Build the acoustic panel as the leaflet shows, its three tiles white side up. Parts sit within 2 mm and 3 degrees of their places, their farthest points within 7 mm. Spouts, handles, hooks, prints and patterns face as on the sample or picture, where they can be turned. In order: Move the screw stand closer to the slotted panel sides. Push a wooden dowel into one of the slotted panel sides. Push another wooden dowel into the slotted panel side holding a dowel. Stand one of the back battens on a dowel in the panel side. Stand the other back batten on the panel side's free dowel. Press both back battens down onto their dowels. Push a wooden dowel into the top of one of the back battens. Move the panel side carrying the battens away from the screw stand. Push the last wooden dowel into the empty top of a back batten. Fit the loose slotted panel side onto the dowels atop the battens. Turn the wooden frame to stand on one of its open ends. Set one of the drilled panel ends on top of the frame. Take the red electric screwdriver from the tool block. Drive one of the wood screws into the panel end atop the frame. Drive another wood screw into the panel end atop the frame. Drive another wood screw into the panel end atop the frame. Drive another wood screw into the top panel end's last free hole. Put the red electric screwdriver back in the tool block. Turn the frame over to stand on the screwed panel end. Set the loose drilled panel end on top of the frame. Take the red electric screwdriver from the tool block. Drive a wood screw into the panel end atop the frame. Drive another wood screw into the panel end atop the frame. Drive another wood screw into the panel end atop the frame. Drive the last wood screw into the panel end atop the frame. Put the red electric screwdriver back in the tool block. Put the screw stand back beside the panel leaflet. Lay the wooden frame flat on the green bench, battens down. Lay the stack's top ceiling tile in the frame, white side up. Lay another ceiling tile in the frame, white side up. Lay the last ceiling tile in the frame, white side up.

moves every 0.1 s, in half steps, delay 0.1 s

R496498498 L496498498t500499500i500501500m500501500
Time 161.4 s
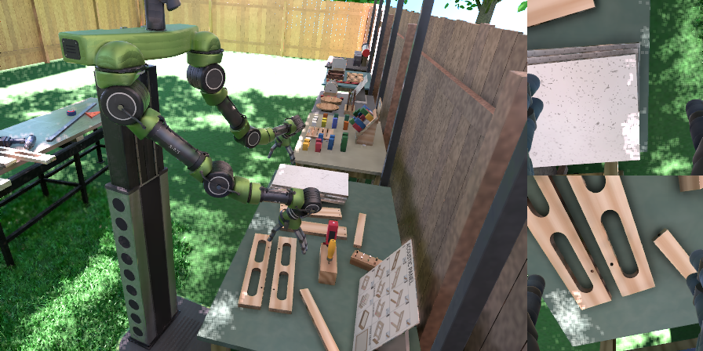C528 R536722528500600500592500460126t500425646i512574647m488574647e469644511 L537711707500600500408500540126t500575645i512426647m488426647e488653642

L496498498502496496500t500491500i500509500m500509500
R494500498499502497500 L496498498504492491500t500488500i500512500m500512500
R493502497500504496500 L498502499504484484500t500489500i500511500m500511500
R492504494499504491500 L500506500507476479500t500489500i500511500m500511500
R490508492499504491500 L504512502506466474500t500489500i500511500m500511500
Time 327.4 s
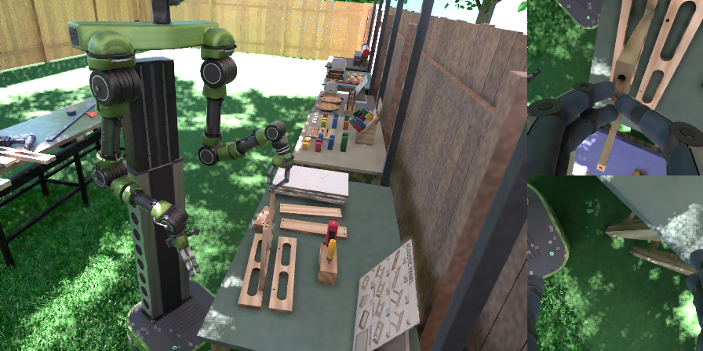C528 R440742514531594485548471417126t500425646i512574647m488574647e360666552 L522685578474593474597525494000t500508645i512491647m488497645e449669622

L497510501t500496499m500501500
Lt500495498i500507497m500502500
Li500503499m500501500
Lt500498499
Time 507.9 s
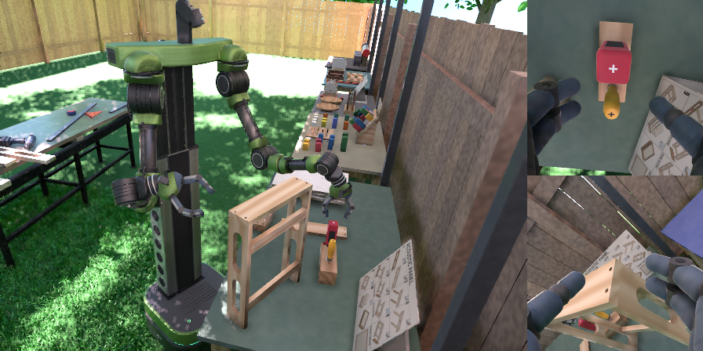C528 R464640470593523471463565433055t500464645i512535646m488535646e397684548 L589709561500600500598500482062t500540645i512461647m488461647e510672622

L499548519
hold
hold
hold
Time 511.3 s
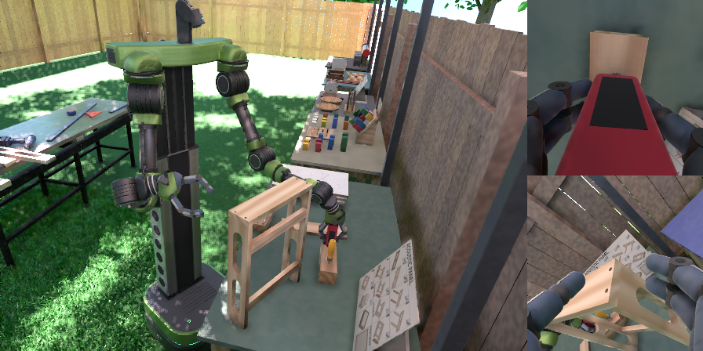C528 R464641470593523471463565433055t500464645i512535646m488535646e397684548 L589738562500600501599500483036t500527645i512473646m488473646e508674624

hold
Lt500460477i500536484m500536484
Lt500460478
Lm500536485
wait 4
L499494502
hold
hold
hold
R497498514498500499500 L499474502
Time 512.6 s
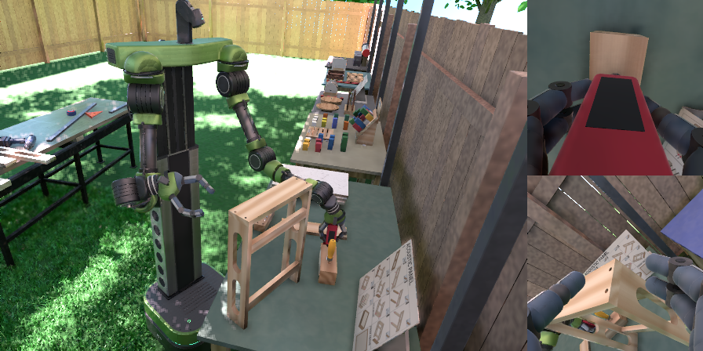C528 R464641470593523471463565433055t500464645i512535646m488535646e397684548 L589738562500600501599500483035t500525644i512473646m488473646e508674624

R496498526 L499454502
R493498543496500500500 L499430502
R492496555496500500500 L498418504
R491496570496500500500 L498408504
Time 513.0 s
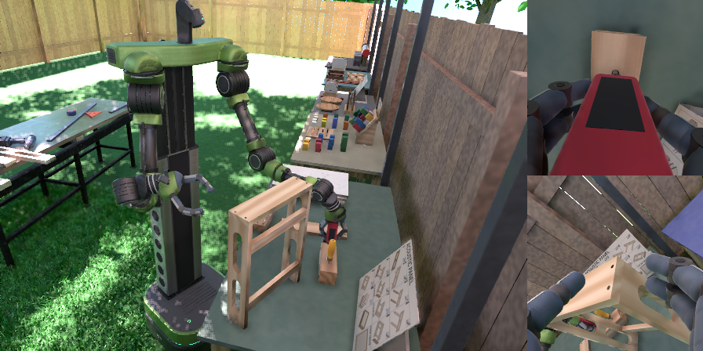C528 R464640474593523471463564433055t500464645i512535646m488535646e397686551 L589732562500600501599500483035t500525644i512473646m488473646e507674624

R490496582496500498500 L500408506
R489496591496500498500 L501412524500496500500
R487498594496500498500 L503422551500492500500
R488496592496498500500 L505448588500488500500
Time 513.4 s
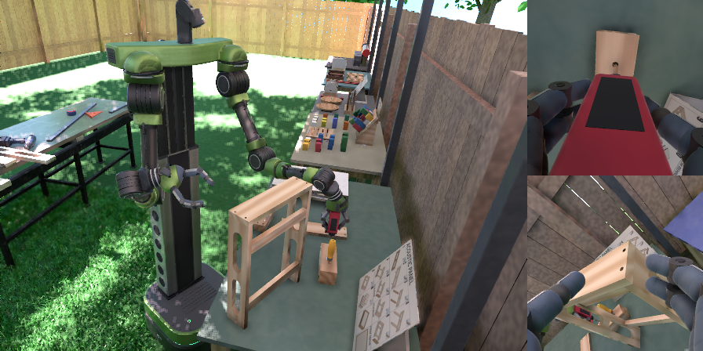C528 R462640487593522470463563431055t500464645i512535646m488535646e395688562 L589718564501600500599499484035t500525644i512473646m488473646e507674625

R489496589496498500500 L506478617500484500500
R489496580496498500500 L505506630500482500500
R491498568496500498500 L506520626500480500500
R493498553496500498500 L503524603500482500500
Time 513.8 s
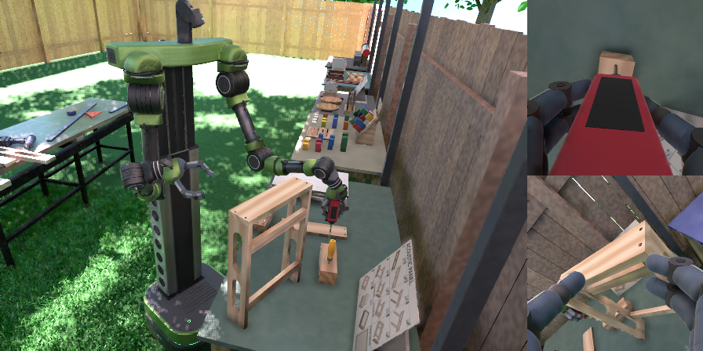C528 R461640498593521470463561430055t500464645i512535646m488535646e394690573 L590716579501600500600499492035t500525644i512473646m488473646e504679634

R495498539496500498500 L503520577500484500500
L501512546
hold
R496500505
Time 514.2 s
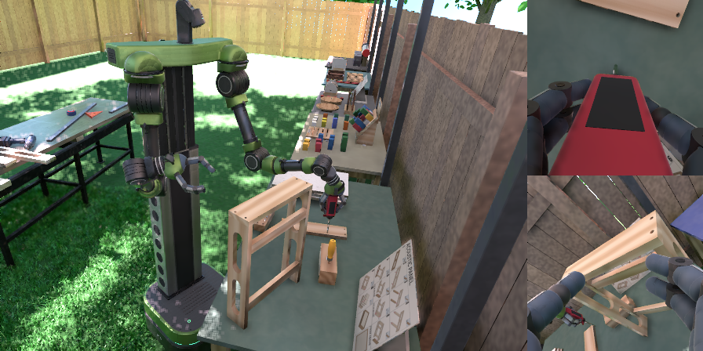C528 R460640504593520469463560429055t500464645i512535646m488535646e394690578 L591719591500600500600500500035t500525644i512473646m488473646e502681638

hold
hold
hold
hold
hold
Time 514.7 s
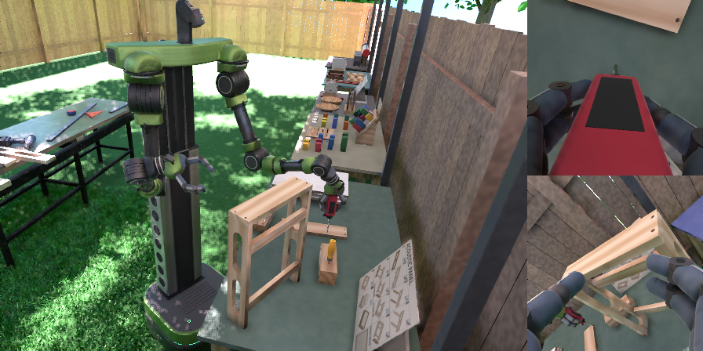C528 R460640504593520470464560429055t500464645i512535646m488535646e394690578 L590719592501600500600499500035t500525644i512473646m488473646e502681638

hold
R496500500 L497498501
hold
R496500500
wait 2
R497494501 L497492501
R497482501e500484496 L497480501e503482499
R497464501e500466496 L497462501e503464499
R497444501e500450494 L497442501e503448497
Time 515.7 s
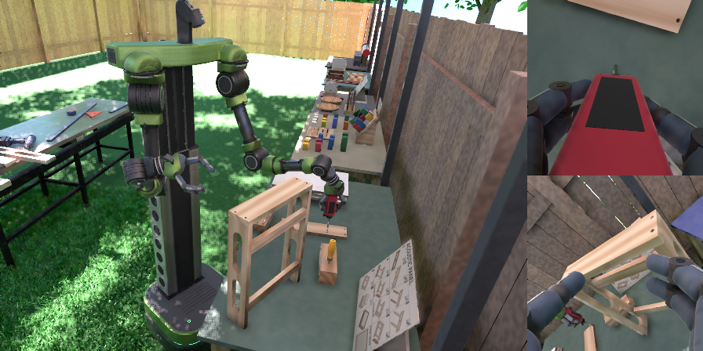C528 R460639504593520470464560429055t500464645i512535646m488535646e394688577 L590718592500600500600500500035t500525644i512473646m488473646e502680638

R497432503e501442492 L497430501e503440497
R497430503e502440490 L497426501e503438497
R497434501e500440494 L497430501e503438497
R497438501e500440496 L497434501t500461479m500536484e503438497
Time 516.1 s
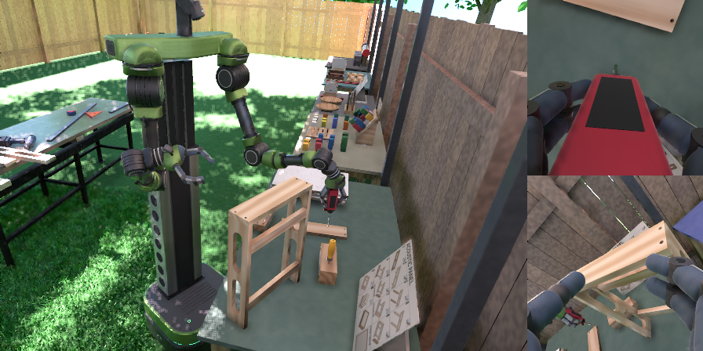C528 R460629504593520470464560429055t500464645i512535646m488535646e394680576 L590709592501600500600499500035t500525644i512473646m488473646e502671638

R497442501e500440500 L499440502e503438499
R497452501e499440508 L499450502e500440500
hold
hold
